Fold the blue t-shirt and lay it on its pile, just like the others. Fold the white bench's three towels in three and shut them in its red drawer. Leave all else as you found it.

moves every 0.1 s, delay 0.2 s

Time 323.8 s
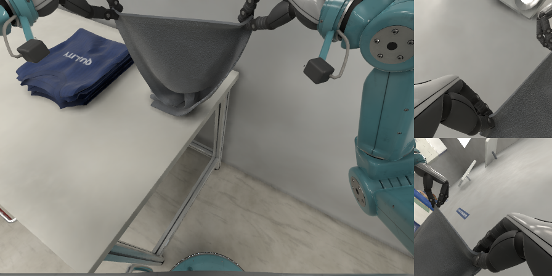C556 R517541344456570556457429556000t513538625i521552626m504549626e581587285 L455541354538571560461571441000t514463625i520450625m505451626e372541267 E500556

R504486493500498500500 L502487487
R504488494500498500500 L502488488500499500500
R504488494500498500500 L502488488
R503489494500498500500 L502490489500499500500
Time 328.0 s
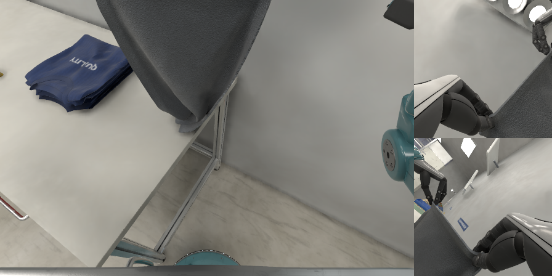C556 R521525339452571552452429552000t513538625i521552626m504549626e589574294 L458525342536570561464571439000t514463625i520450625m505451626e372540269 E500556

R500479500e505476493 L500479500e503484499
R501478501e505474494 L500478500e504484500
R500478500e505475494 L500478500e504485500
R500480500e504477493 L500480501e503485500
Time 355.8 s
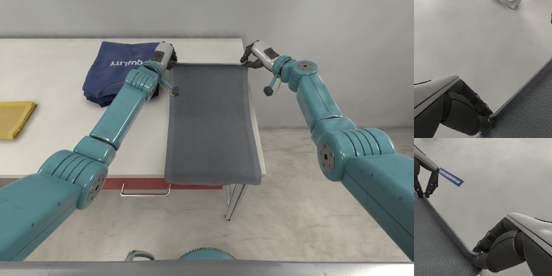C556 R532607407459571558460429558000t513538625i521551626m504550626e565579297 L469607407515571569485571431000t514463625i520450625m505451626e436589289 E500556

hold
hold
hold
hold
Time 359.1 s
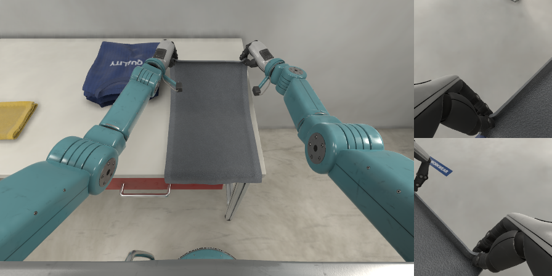C556 R533609412467567567471426560000t513538625i521551626m504550626e559578298 L469608413512571569487570430000t514463625i520450625m505451626e442585293 E500556

R501496494500498500500 L500496494
R501496494500498500500 L500496493
R501497493500498500500 L501496493
R501495492500497500500 L500496492
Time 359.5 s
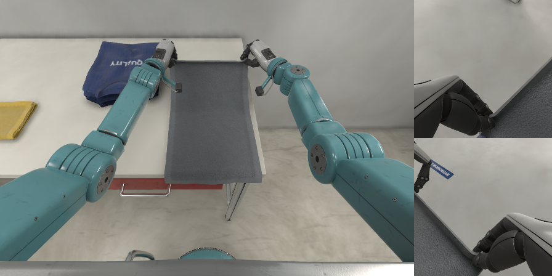C556 R533607410466567566469426560000t513538625i521551626m504550626e561581296 L469607410512571569487570430000t514463625i520450625m505451626e441587291 E500556

R501496491499497500500 L500496491
R501496490499497500500 L500496490
R501497489499497499500 L501497489
R501496488500496499500 L501497488
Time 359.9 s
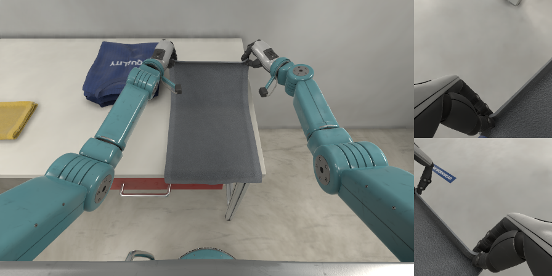C556 R533605406463568563467426559000t513538625i521551626m504550626e565586292 L469605406512571569487570430000t514463625i520450625m505451626e439591287 E500556

R501497486499496500500 L500497486
R501497485499496500500 L500498485
R501498484499495499500 L501497484
R502498483499495499500 L501498482
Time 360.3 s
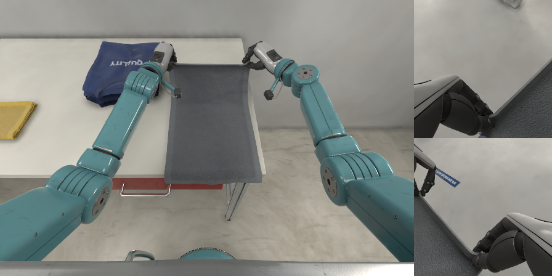C556 R533604401460569561463427558000t513538625i521551626m504550626e568589289 L470604401512571569487570430000t514463625i520450625m505451626e438594284 E500556

R502498482499495499500e516507488 L501499481
R501499481499496499500 L501500481
R501502481499496500500 L501501481
R501505480499496500500 L501504481
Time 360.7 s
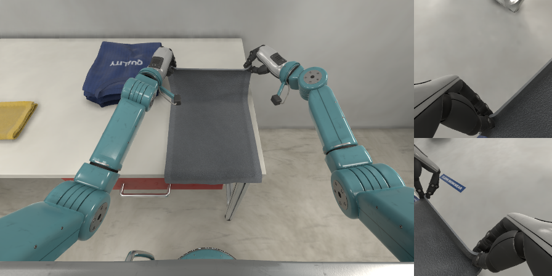C556 R534603393457570557458429556000t513538625i521551626m504550626e575593283 L470603393512571569487570430000t514463625i520450625m505451626e436600276 E500556

R501508480500497500500 L501508481
R502511481500498500500 L501512480
R502513481500498500500 L501514480
R501514481500497500500 L500514481
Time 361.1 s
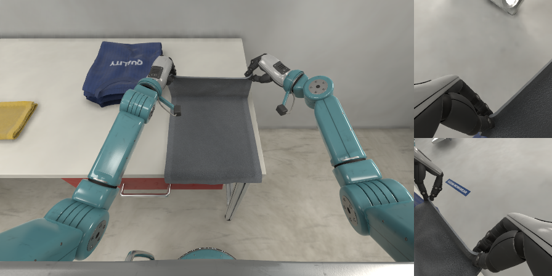C556 R534607384455571555455429555000t513538625i521551626m504550626e579597276 L471607384512571569487570430000t514463625i520450625m505451626e436605268 E500556

R501515481500497500500 L501514481
R501515482 L501514482
R501514482501499501500 L501514482
R501513482 L500514482501500500500
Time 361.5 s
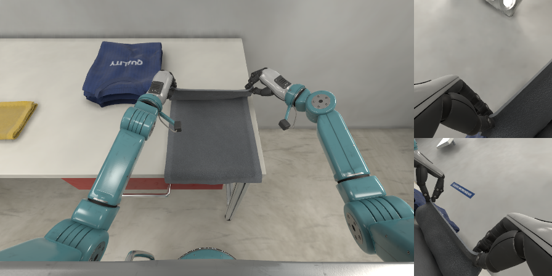C556 R534612377453571553453429553000t513538625i521551626m504550626e580600271 L471612377512571569487570430000t514463625i520450625m505451626e436608261 E500556

R500513483 L500513483
R500513484 L500513484
R500514485 L500513485
R500513485 L500513485501500500500
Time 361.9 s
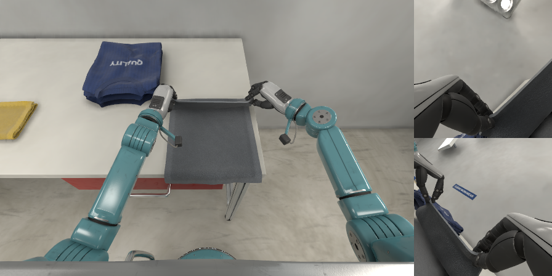C556 R535618370452570554454428552000t513538625i521551626m504550626e580603264 L471617370512570570487571431000t514463625i520450625m505451626e437610253 E500556

R500512486501500501500 L499512486
R500512487 L499511487
R500511488 L500511489
R500510489 L500511489
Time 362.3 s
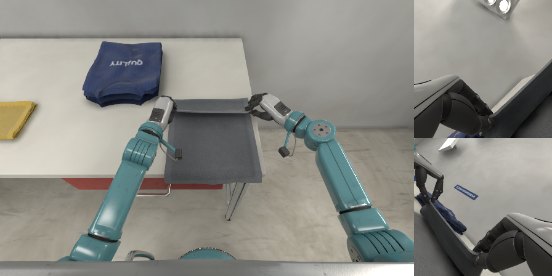C556 R535623363452569554455428552000t513538625i521551626m504550626e580606257 L471623363512570571487572431000t514463625i520450625m505451626e439612245 E500556

R500509491 L499510490501500500500
R500509491 L499508491
R500508492 L500508492
R500508493 L500507493
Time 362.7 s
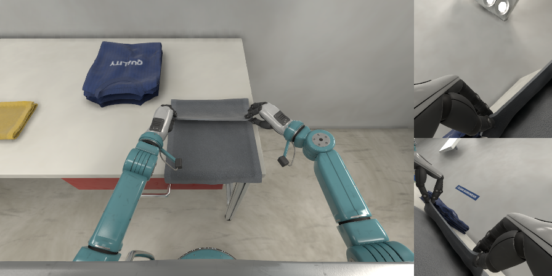C556 R535628359452569554454427552000t513538625i521551626m504550626e579608252 L471628358512569571487572432000t514463625i520450625m505451626e440612239 E500556

R500507494501500501500 L500507493
R500507494 L499507494
R500506494 L499506495
R500505495 L500506496
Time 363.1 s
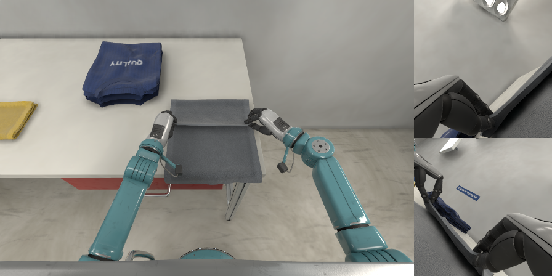C556 R534630356451568555455427551000t513538625i521551626m504550626e578609249 L471630356512569571487572432000t514463625i520450625m505451626e441612236 E500556

R500505496 L500505496
R500505496 L499505496
R500504497 L499503497501500500500
L500502498
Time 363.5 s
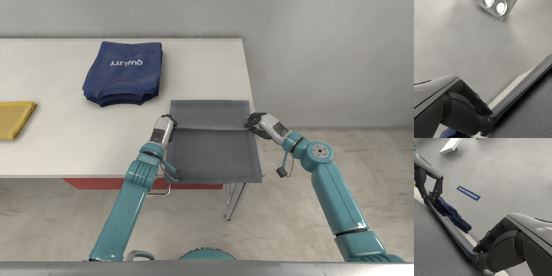C556 R534633354451568555455427551000t513538625i521551626m504550626e576609247 L471633354512569571487572432000t514463625i520450625m505451626e442612234 E500556

hold
hold
hold
R500499502t504518493i499488495m501495496 L499500501t502482494i500511496m499505497
R499499503t503513496i499493497m501498498 L498501502t501488496i500505498m499501498
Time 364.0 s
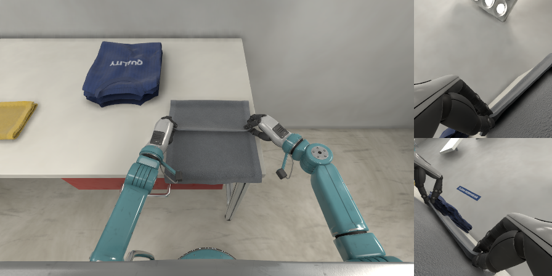C556 R534633353451568555455427551000t513538625i521551626m504550626e576610247 L471633353512568572487573433000t514463625i520450625m505451626e442612233 E500556

R498499503t502501498i500504499m500507499 L498500502t501499499i500494500m499492499
R498498501t502502499i499502499m500503499 L499498502t500496499i500495500m500496499
R499497501t502496499i499507499m500508499 L500496501t500502499i500491499m501490500
R499497501t502497500i499504499m500504500 L500496501t500500499i500495499m500497500
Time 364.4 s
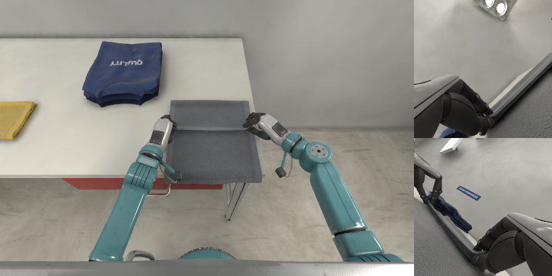C556 R534633354451568555455427551000t514538624i522554626m504553625e576609248 L470633354512569572487573433000t515463625i521447626m504448625e442612234 E500556

R499497501t501491500i500510499m500508500 L500497501t500507499i500491498m500493500
R500497500t500496500i500504500m500503500 L500498501t500503500i500497500m500498500
R502498498t499492500i500507501m500507500 L499499499t500508501i500494501m500493500
R504499497t500497500i500503501m500504500 L498499497500501499500t500505500i500497501m500496500
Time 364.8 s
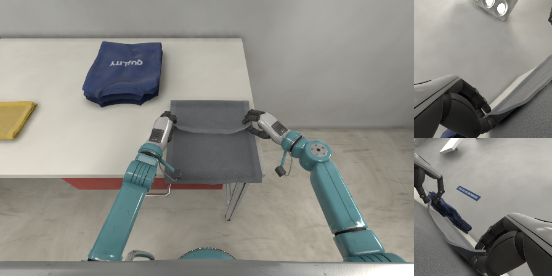C556 R533632355451568555455427551015t516532624i521562624m504561625e577609248 L470632354512568572487573433012t515466624i521438624m504440625e441612235 E500556

R505499496500499500500t500494500i500505500m500507500 L497499495500502499500t500508500i500494500m500492500
R505499495t500497500i500502500m500503500 L496498495500502500500t500502500i500499500m500498500
R505500495t500496500i500504500m500504500 L496499495500502500500t500505500i500496500m500495500
R506499494t500497500 L496499494500502500500
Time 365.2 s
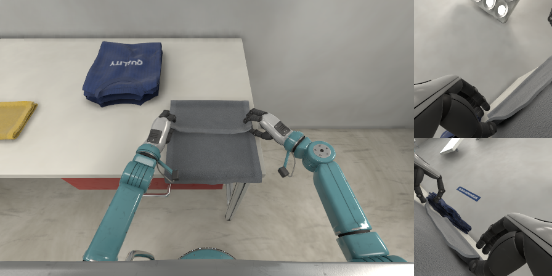C556 R535631353451568554455427551025t515527624i521567625m504567625e578609246 L469631353514568572486573433025t515473624i521433625m504433625e437612233 E500556

R506499494500499500500t500497500i500503500m500503500 L496498494500502500500t501504500i500496500m500496500
R505499493t500497500i500503500m500503500 L496498493500503500500
R505498492 L496498492500504500500t500502500i500497500m500498500
R504497490t500497500i500502500m500502500 L496497491500504500500t500503500i500497500m500498500
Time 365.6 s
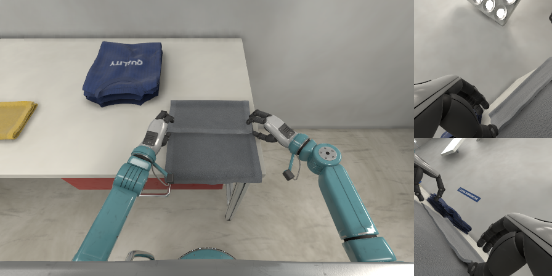C556 R538631350450568554454427550032t515524624i521570625m504571625e580609244 L467631350517569571484573433032t515476624i521430625m504430625e432612232 E500556

R504497489500499500500 L497496490500504500500m500498500
R504496488t500497500i500502500m500502500 L497495489500505500500t500503500i500498500m500497500
R503495487 L496495488500506500500m500498500
R503494486501500501500t500498500i500503500m500502500 L496494487501507500500t500502500i500498500m500498500
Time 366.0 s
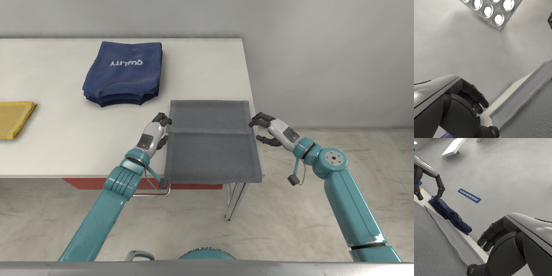C556 R539630347450568554454427550036t515521624i521572625m504572625e581609241 L466629346520568570480573434036t515479624i521427625m504428625e426611231 E500556

R503494485i500502500 L497494486501507499500
R503494484t500497500i500503500m500503500 L497494485500507499500t500503500i500497500m500498500
R503494482500499500500 L497495483500508500500i500498500m500498500
R502495481 L498496483501508500500i500498500m500498500
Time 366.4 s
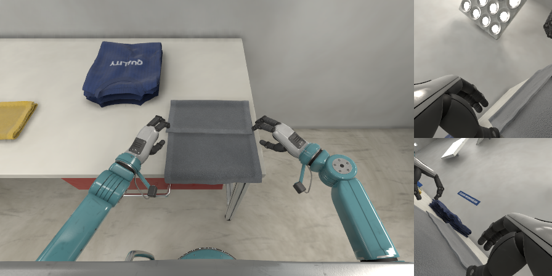C556 R541627339450567554454426549041t515519624i521575625m504575625e584608233 L465626340528568568474573437041t515481624i521425625m504425625e412607228 E500556

R501497480501499501500 L499497482501508500500
R501499479t500499500i500501500m500501500 L500499480500508499500t500501500i500499500m500498500
R501501477 L500500478500508499500t500501500m500499500
R501501476500499500500t500498500i500501500m500501500 L500500476500507500500t500502500i500499500m500499500
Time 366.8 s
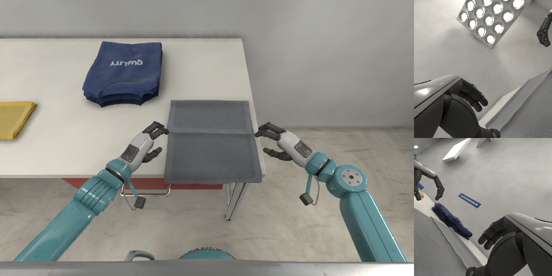C556 R541625331449566554454425548045t515517624i521577625m504577625e585607225 L465625332536567564467574441045t515483624i521423625m504423625e402602226 E500556

R501501476i500501500 L500501475501507500500
R501501476500499501500i500501500m500501500 L500502476501507500500i500499500m500499500
R500502477i500501500 L500502477500507499500
R500502478i500501500m500501500 L501502478500507499500t500501500i500499500m500499500
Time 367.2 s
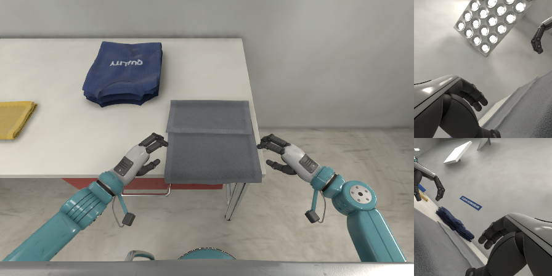C556 R542626321448566554454425548047t515515624i521578625m504578625e584606215 L465625321543567561461575446048t515485624i521422625m504422625e395597221 E500556

R500503480501499500500i500501500e499494482 L501502479500507500500
R500503482 L501503481500507500500
R500505484 L501505484500505500500
R499508485500500501500 L500509485501503499500
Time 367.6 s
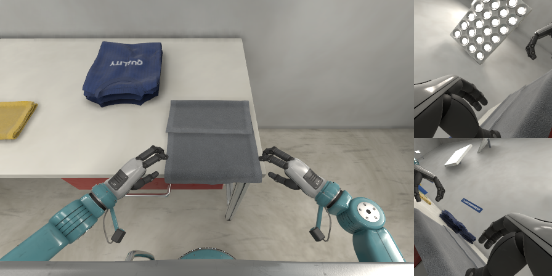C556 R542627312447565554454424547048t515515624i521579625m504579625e583603207 L466626312549566556456575450049t515485624i521421625m504421625e390592219 E500556

R499512486 L501512486501503499500
R499514487 L502514487
R498515490501500500500 L502515490500502500500
R498515492 L502514492500502500500e507504496
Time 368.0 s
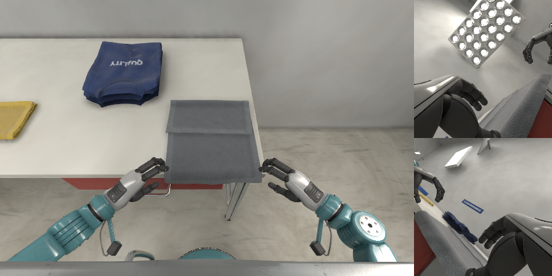C556 R542630307447565554455424547049t515515624i521579625m504579625e580602203 L466630307552565555455576453049t515485624i521421625m504421625e390591217 E500556

R498513495500500501500 L502513495e507505498
R498511498500500501500 L502512498500501499500
R497510500501500501500e498502504 L502510500501501499500
R496508502e502502505 L503508502
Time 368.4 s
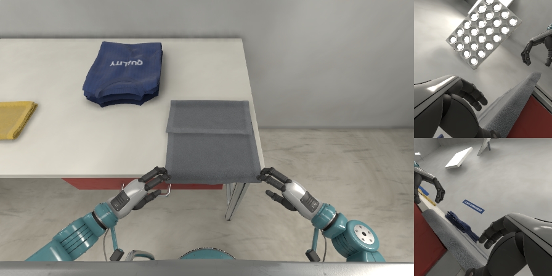C556 R541636304446564555456423546049t515515624i521579625m504579625e576603201 L467636304554565554454576454049t515485624i521421625m504421625e392593215 E500556

R497507503e503502505 L503507503501500499500
R497507503501500501500e503502506 L503507504
R497506504e500503506 L503506504
R497506504 L503505504501500499500
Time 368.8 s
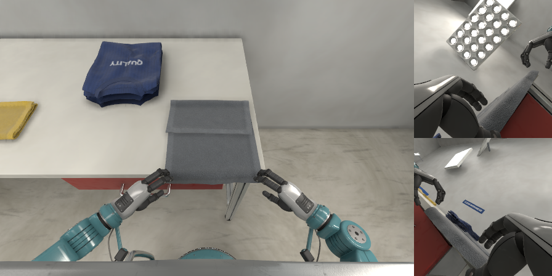C556 R539640304445563555456422545049t515515624i521579625m504579625e576604203 L468639304555563555455577455049t515485624i521421625m504421625e394595216 E500556

R497505505 L503505504
R497504505501500501500 L503505505
hold
R500501501500500500500
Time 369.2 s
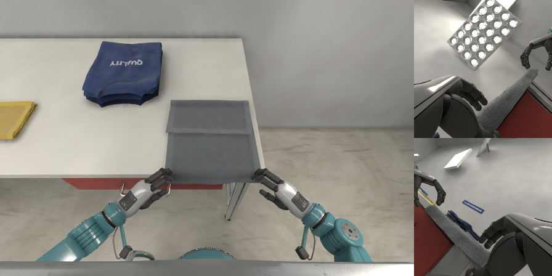C556 R538642307445561556457421544049t515515624i521579625m504579625e575605206 L470642306556562555456578456049t515485624i521421625m504421625e397598218 E500556

hold
hold
R500501500500499500500 L500501500i500499500m500499500
R500501500501498501500 L500502500501501499500t500501500
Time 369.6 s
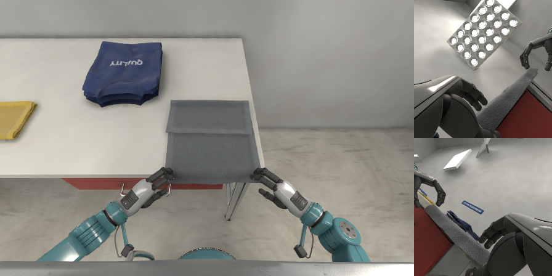C556 R538642307445561556457421544049t515515624i521579625m504579625e575605206 L470642307556562555456578456049t515485624i521421625m504421625e397598219 E500556

R500501500501498501500 L501503501502502498500
R500502500501498502500 L502503501502503498500t500502500i500498500m500498500
R500503501502497502500 L502503501501504498500
R500502502503496503500 L502504502502504498500t501502500i500498500m500498500
